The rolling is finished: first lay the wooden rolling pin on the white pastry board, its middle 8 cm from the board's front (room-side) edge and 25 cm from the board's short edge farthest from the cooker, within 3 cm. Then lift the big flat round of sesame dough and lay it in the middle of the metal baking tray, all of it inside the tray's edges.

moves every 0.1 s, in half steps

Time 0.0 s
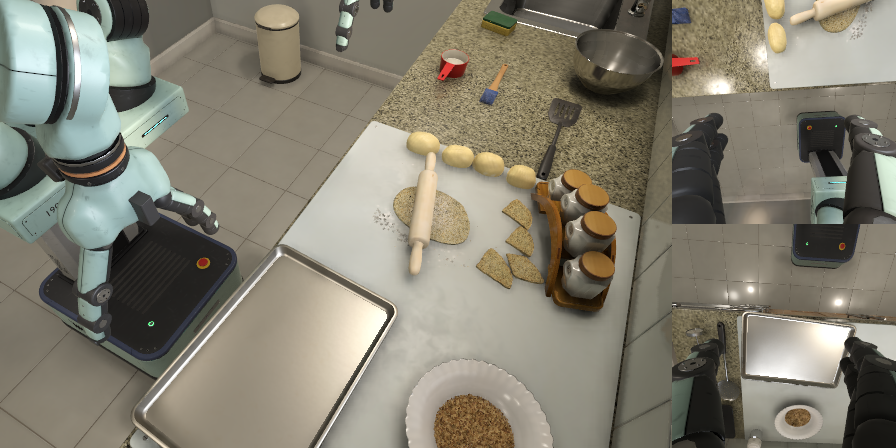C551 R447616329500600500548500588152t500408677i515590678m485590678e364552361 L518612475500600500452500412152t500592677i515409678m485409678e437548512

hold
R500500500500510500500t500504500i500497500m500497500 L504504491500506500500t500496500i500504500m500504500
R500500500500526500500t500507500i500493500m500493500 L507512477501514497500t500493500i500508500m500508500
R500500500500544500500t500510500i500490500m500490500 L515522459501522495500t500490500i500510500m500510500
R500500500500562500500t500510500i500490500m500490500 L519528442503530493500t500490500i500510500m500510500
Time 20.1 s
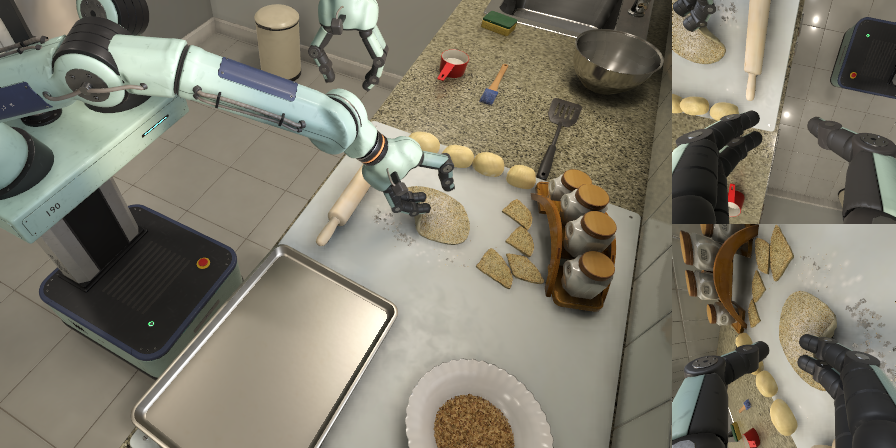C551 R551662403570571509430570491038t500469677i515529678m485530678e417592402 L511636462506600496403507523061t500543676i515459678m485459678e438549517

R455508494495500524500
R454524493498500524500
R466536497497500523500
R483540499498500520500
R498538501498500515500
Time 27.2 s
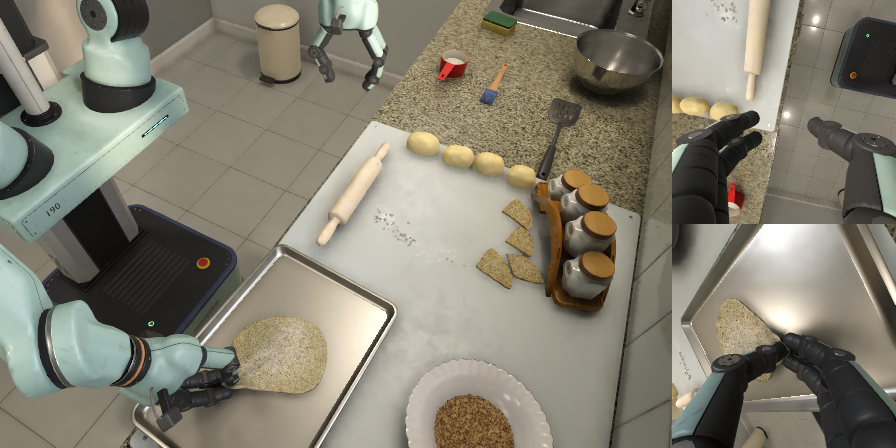C551 R460673314544588519419548465000t500492678i515508680m485509679e367567345 L511636462506600496403507523061t500543676i515459678m485459678e438549517

hold
hold
hold
R501500502i500489495
R504498502t500506496i500495496m500496497
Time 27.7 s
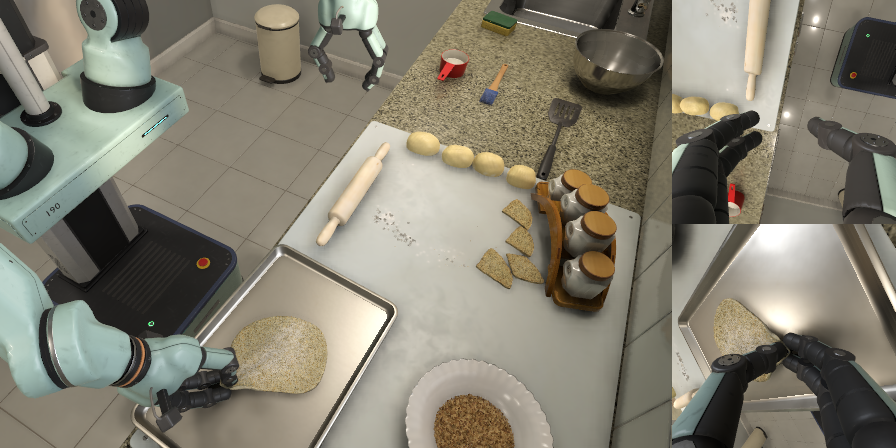C551 R460674314543588519419547465000t500492678i515508680m485509679e367567346 L511636462506600496403507523061t500543676i515459678m485459678e438549517

R507496503t500493498i500507498m500507498
R508496502499500503500t500484499i500514499m500514499
R505496501498500508500t500482500i500516500m500515500
R503498501494500513500
R498498501493500516500t500496500i500505500
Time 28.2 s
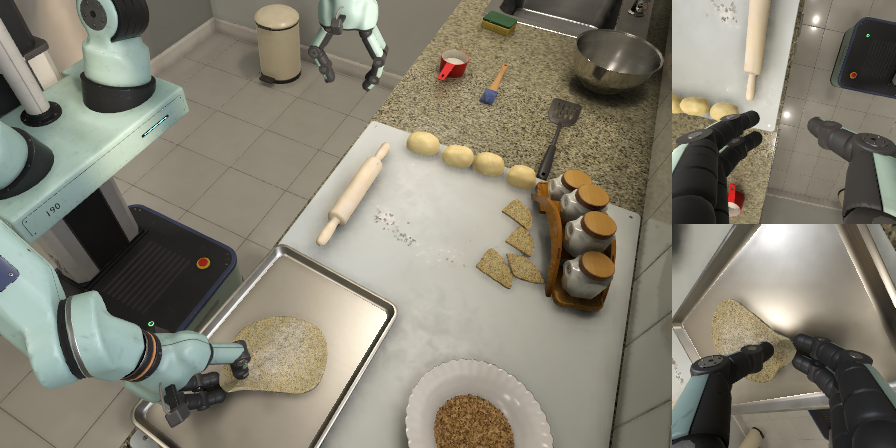C551 R461673315537592516416540464026t500474676i515523678m485523678e371567348 L511636462506600496403507523061t500543676i515459678m485459678e438549517

R492498498493500516500
R484500493493500516500
R475502489492500514500
R468502486493500516500
R465498484493500516500
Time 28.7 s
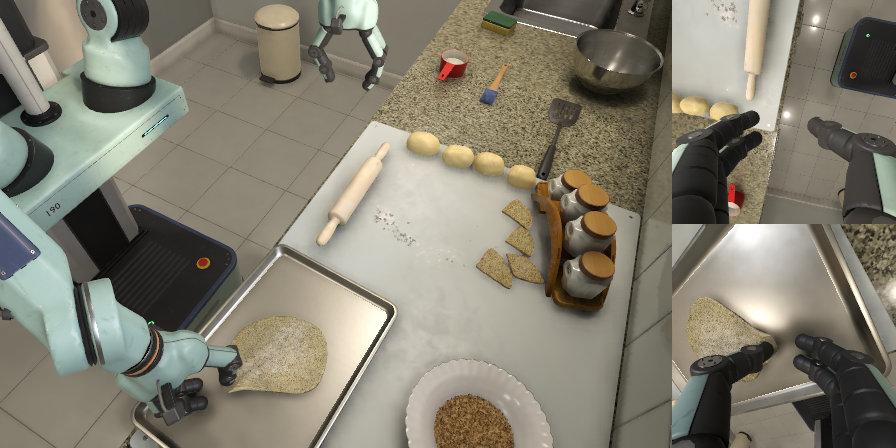C551 R454673312524597510411526462027t500475677i515524678m485524678e375566353 L511636462506600496403507523061t500543676i515459678m485459678e438549517

R468478486494500513500
R472450489498500508500
R482424492e472472507
R487412494502500499500
R491412496502500496500
